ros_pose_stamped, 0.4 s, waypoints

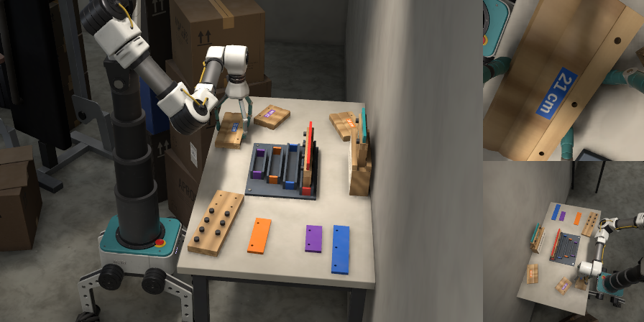R 382 80 19, 0 0 -100, 100 -3 0, 96, tips 0 -69 199, 38 28 199, -38 28 199. Base. Camera 669 -2069 1381, -10 82 -57, 99 13 0
pose: {position: {x: 0.3821, y: 0.0799, z: 0.0189}, orientation: {x: 0.718, y: 0.696, z: 0.001, w: 0.002}}
gripper: {position: 0.0963}
thumb: {thumb_x: 0.0000, thumb_y: -0.0688, thumb_z: 0.1992}
index: {index_x: 0.0385, index_y: 0.0277, index_z: 0.1992}
middle: {middle_x: -0.0385, middle_y: 0.0278, middle_z: 0.1993}
base: {forward: 0.0000, left: 0.0000, turn_left: 0.000}

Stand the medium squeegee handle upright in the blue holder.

pose: {position: {x: 0.3823, y: 0.0802, z: 0.0726}, orientation: {x: 0.718, y: 0.696, z: 0.000, w: 0.001}}
gripper: {position: 0.0815}
thumb: {thumb_x: 0.0000, thumb_y: -0.0527, thumb_z: 0.2002}
index: {index_x: 0.0304, index_y: 0.0181, index_z: 0.1983}
middle: {middle_x: -0.0307, middle_y: 0.0182, middle_z: 0.1984}
base: {forward: 0.0000, left: 0.0001, turn_left: 0.000}
